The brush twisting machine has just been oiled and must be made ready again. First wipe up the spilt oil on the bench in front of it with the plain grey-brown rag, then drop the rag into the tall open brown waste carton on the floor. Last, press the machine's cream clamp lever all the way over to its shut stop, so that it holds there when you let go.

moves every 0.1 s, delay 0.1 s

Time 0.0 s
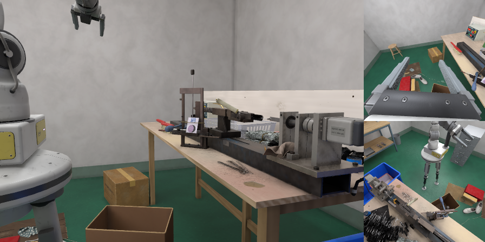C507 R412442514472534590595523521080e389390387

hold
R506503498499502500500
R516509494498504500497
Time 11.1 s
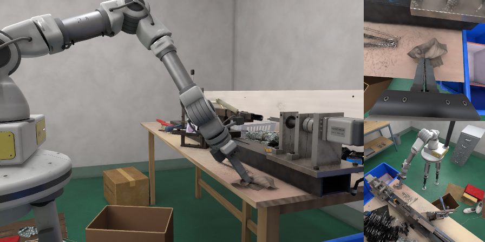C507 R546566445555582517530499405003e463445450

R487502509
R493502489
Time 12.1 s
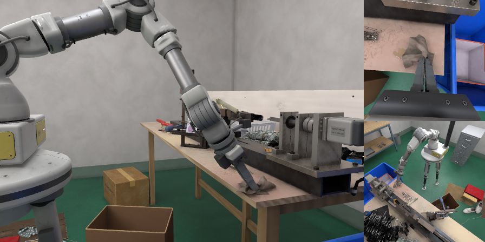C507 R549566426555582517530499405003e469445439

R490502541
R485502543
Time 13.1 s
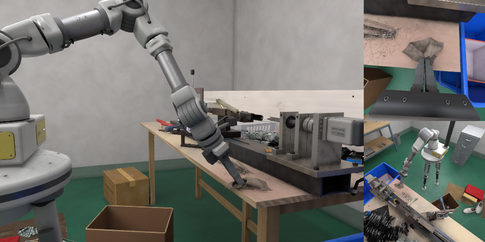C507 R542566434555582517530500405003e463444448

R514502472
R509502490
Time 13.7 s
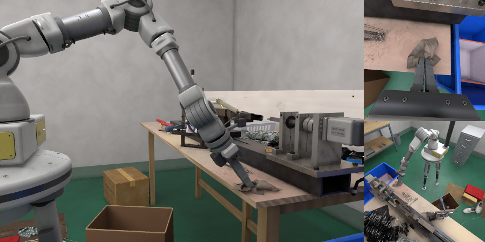C507 R546566433555582517530499405003e467444442

R483502540
R485502526
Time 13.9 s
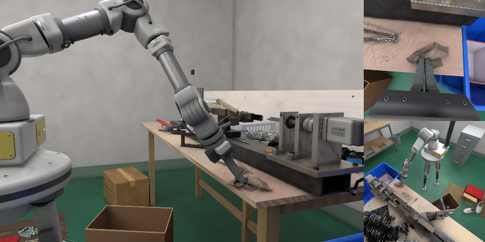C507 R542566444555582517530499405003e461444450

R489502510
R496502490501500501500
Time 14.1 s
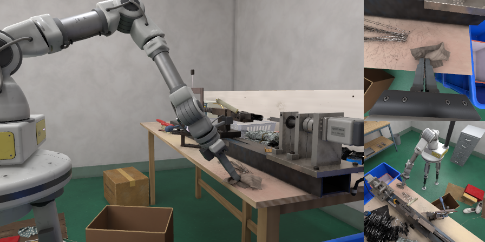C507 R540566446555582517530499405003e460443452

R503502472
R509502459
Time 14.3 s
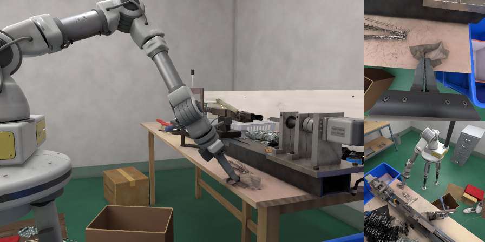C507 R540566443555582517530500405003e460443452

R514502454
R516502460
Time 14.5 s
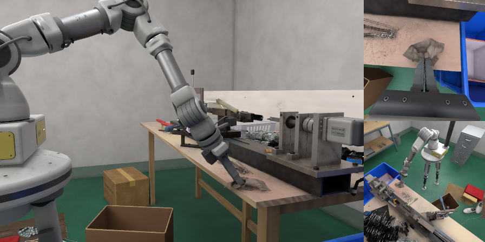C507 R542566434555582518530500405003e464443447

R515502471
R510502483
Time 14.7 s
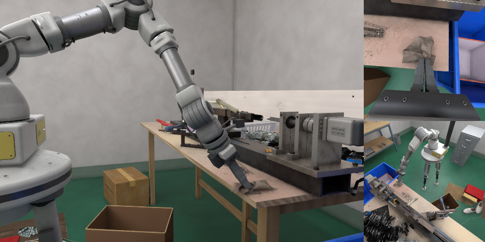C507 R546566425555582518530500405003e469444439

hold
hold
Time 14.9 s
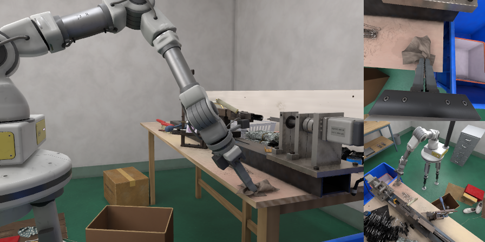C507 R547566424555582518530500405003e470444438

R505502510
R509502522
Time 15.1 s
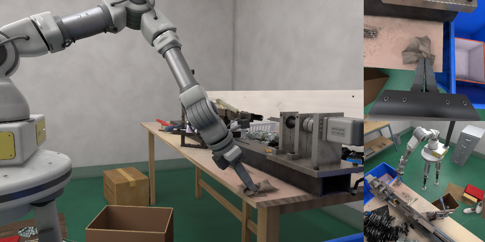C507 R547566424555582517530500405003e470444438

R505502537
R498502545
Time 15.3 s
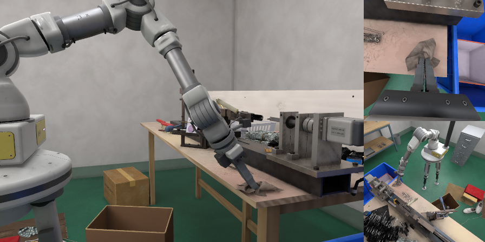C507 R549566430555582517530500405003e469444439

R491502546
R486502537
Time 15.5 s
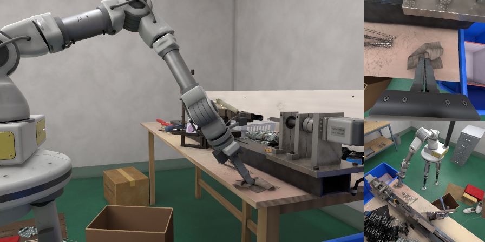C507 R548566442555582517530500405003e465444446

R486502520
R489502502
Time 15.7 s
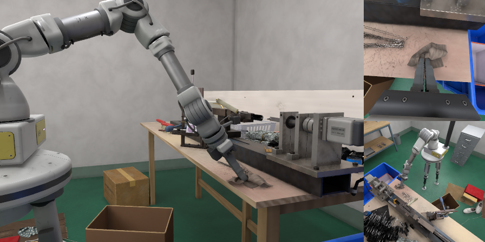C507 R545566447555582517530500405003e463444448

R494502482
R499502467e508501490
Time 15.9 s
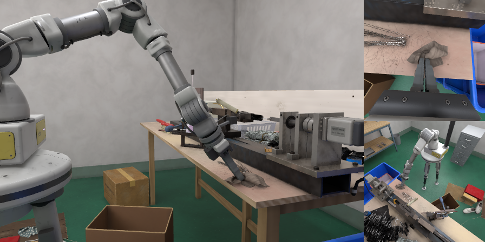C507 R543566446555582517530500405003e462444450

R506502456
R511502454
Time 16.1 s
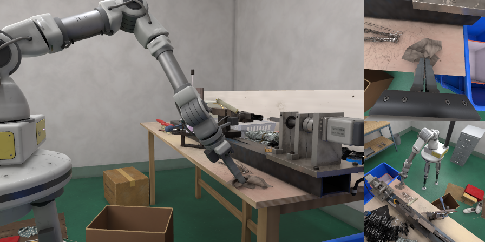C507 R544566438555582518530500405003e463444448

R513502462
R512502476
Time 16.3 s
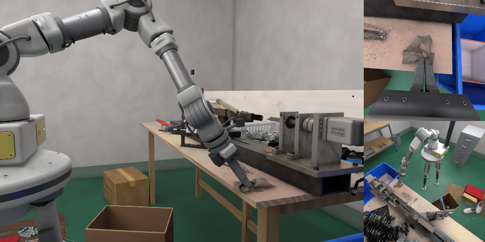C507 R546566429555582518530500405003e467444443

R505502495
R497502512
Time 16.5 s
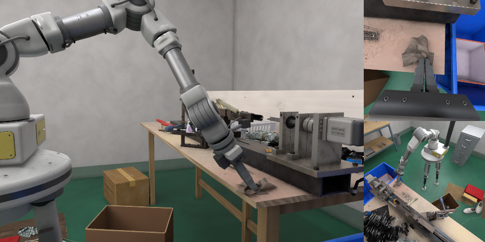C507 R548566426555582517530500405003e469445439

R491501529
R488501538
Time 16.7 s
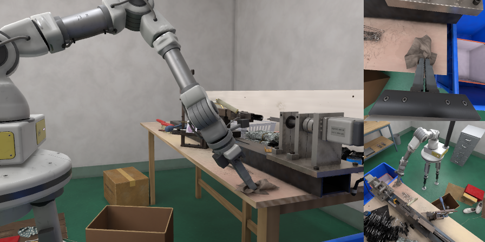C507 R547566429555582517530500405003e469445440

R487498540
R485492540
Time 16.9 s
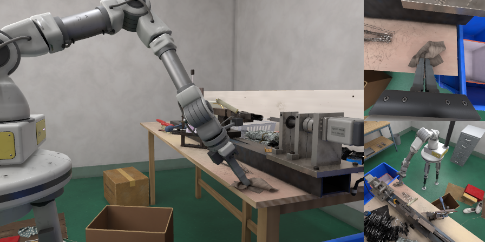C507 R544566440555582517530500405003e464443447

R485477532
R483465525
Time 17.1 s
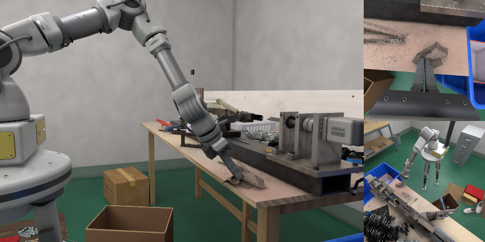C507 R541563446555582517530500405003e461442449

R475465523
R468471523
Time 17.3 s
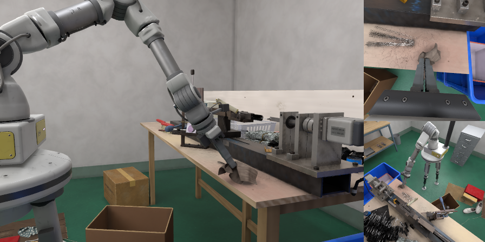C507 R537555451555582517530500405003e456435450

R471479518
R479488513
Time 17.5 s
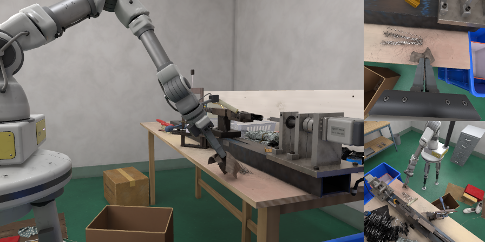C507 R528548457555582517530500405003e445426453

R490495506
R497498502
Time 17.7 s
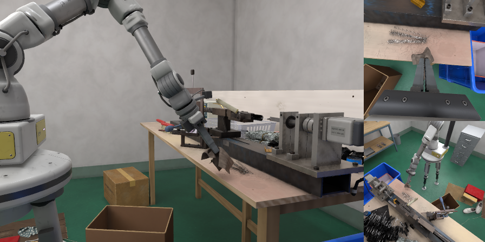C507 R526547458555582517530500405003e444425454

hold
hold
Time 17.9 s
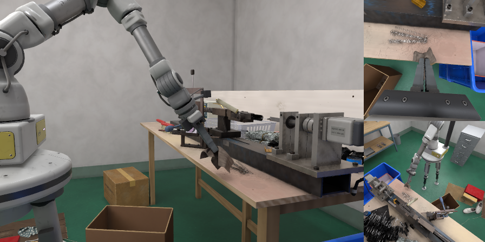C507 R526547459555582517530500405003e443424454

hold
hold
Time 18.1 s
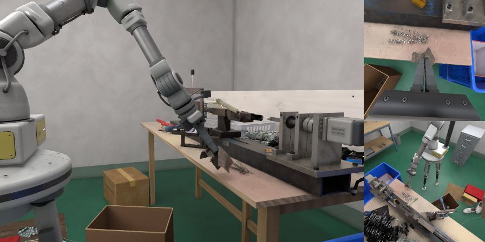C507 R526547459555582517530500405003e443424454

hold
hold
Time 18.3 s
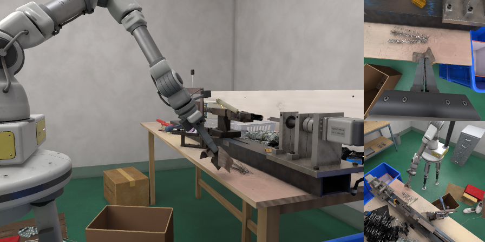C507 R526547459555582517530500405003e443424454

hold
hold
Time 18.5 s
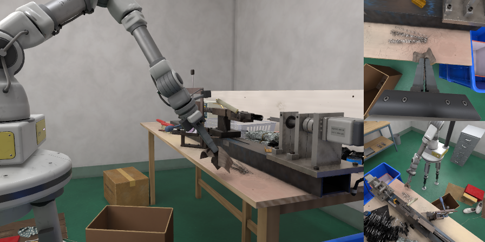C507 R526547459555582517530500405003e443424454

hold
hold
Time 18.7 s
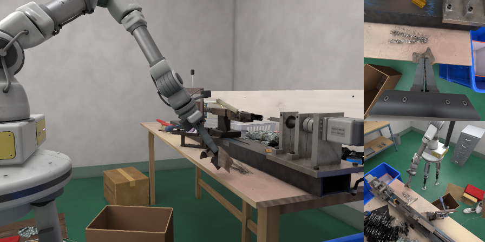C507 R526547459555582517530500405003e443424454

hold
hold
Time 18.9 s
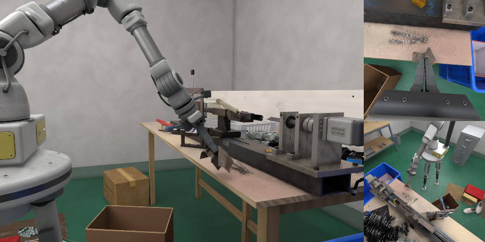C507 R526547459555582517530500405003e443424454

hold
R491503507499499500500
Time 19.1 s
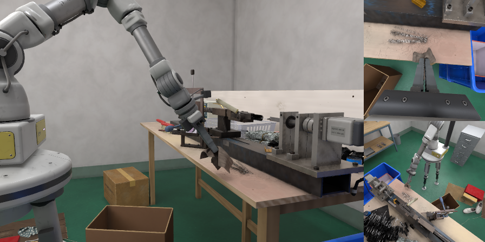C507 R526547459555582517530500405003e443424454

R481506514499497500500
R471510523500495500500
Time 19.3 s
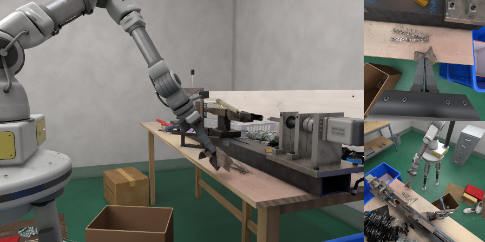C507 R523548461554582517531499405003e442424455

R464513528500494500500
R460513531500493500500
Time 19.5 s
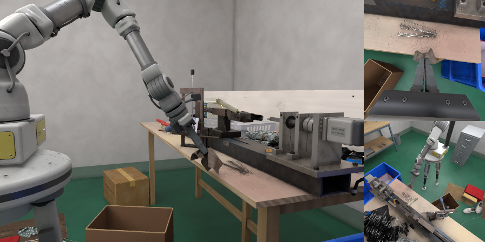C507 R514551468553582520536499407003e434427463

R458513532500493501500e464513528
R459514531500493501500e460516529
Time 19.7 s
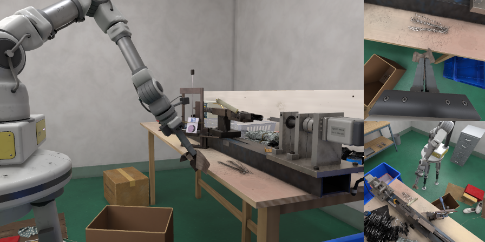C507 R505554475552582523541500409003e426429469

R459515532499493500500e456519528
R460515532500493500500e454522526
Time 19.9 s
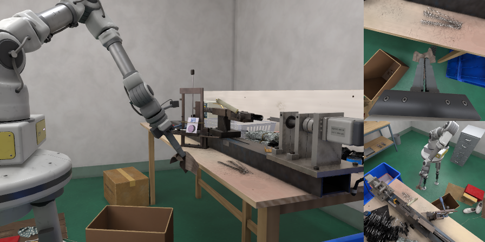C507 R496557482550583525546499411003e417433475

R461516532500492500500e456523522
R463519533500492500500e459525518
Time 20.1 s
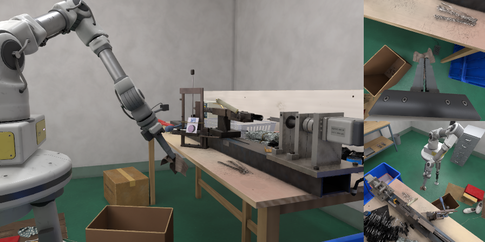C507 R487560489549583528551499414003e407438480

R465522534500492501500e461527516
R468525534500492501500e464531514
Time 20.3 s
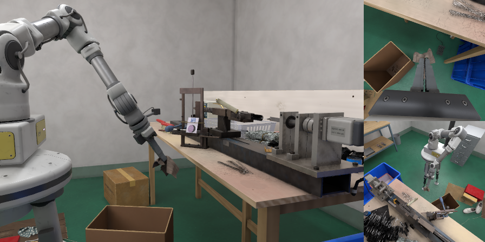C507 R481564495547583530555499416003e402441482

R470527534500492500500e467532511
R472530535500493500500e474532509
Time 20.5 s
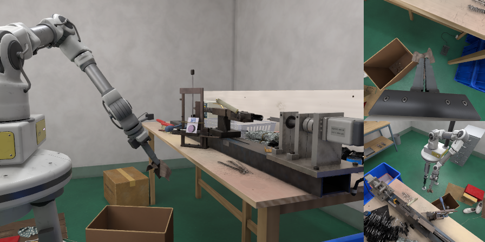C507 R474570502545583533560499420003e394448485

R475532535500492500500e477535508
R479534534500492501500e483539507
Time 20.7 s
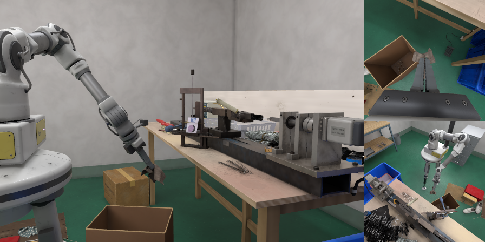C507 R467578512543583536565499424003e386459488

R482536534500492501500
R485538534500492500500
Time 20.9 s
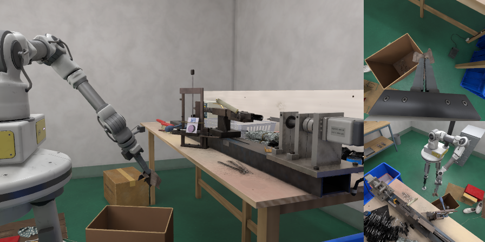C507 R464584518540584537569499427003e384463489

R487539533500493500500
R490540533500493500500
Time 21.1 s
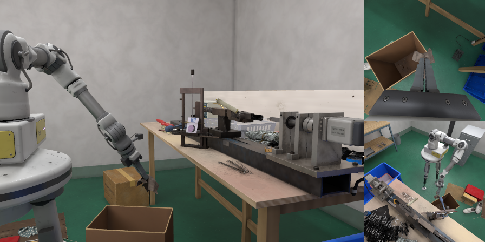C507 R461593525538584539573499431003e384471490

R491541532500493501500
R492541532501492501500
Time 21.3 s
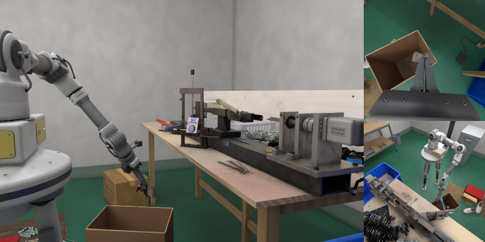C507 R459602532536584541576499435003e385479490

R492541532501492500500
R492540531500493500500
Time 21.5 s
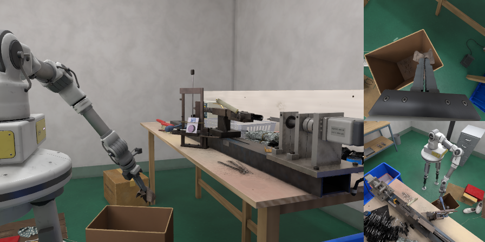C507 R457611539533584543580500440003e389487490

R492539530500493500500
R494532525500494500500
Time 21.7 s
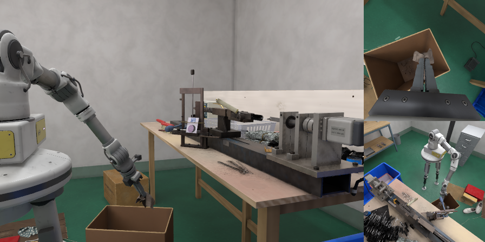C507 R455622548530584545583499445003e396499489

R496521517500496500500
R499509508
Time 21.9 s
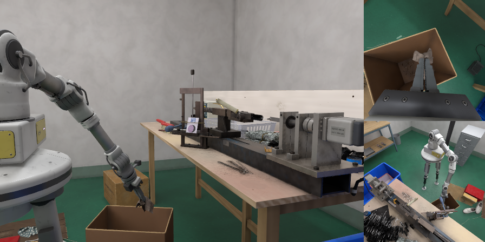C507 R454627551529584545585499447003e399502488

R500502502
R500500500
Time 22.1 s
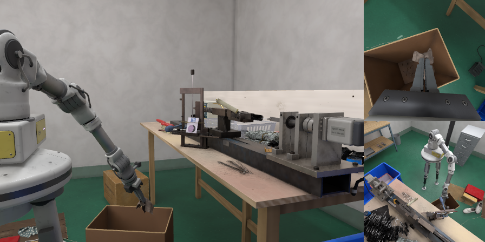C507 R454628553529584546585499448003e401505487

hold
R500500500500500500537
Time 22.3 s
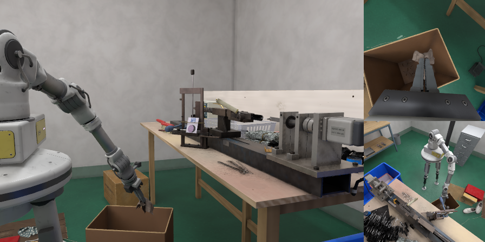C507 R454628552529584546585500448003e401505487

hold
hold
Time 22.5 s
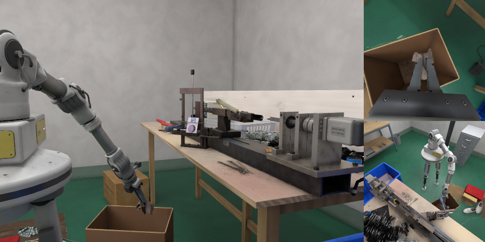C507 R454628552529584546585500448018e401505487

hold
hold
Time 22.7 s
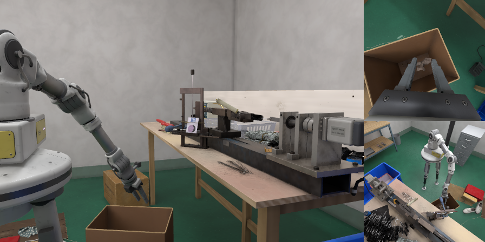C507 R454628553529584546585500448040e401505487

hold
hold
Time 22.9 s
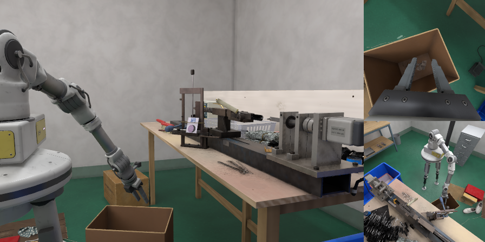C507 R454628553529584546585500448040e401505487

hold
R504490495500501500500
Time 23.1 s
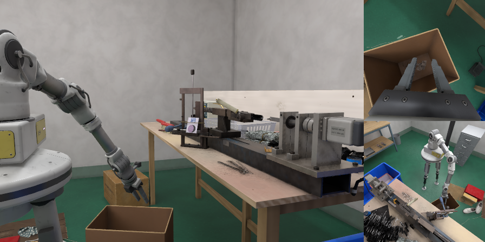C507 R454628553529584546585500448040e401505487

R508479490501502500495
R512467485501503499500e480473507
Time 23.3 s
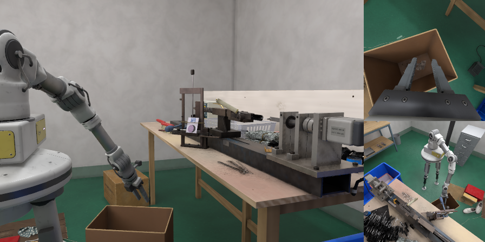C507 R455625551529584546585500447038e400503488

R515459480501505499497
R516455479501505499500
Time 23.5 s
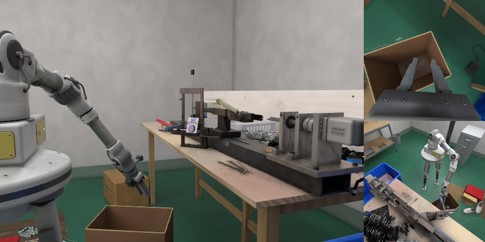C507 R459615546532583546583500444032e394494490

R518454478501505499497
R517455478501505499500
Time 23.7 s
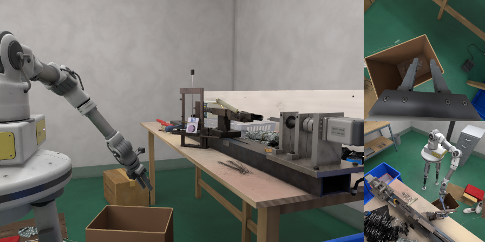C507 R461607542533583545581500441029e393489490

R517455479500506499496
R519455480500506499500
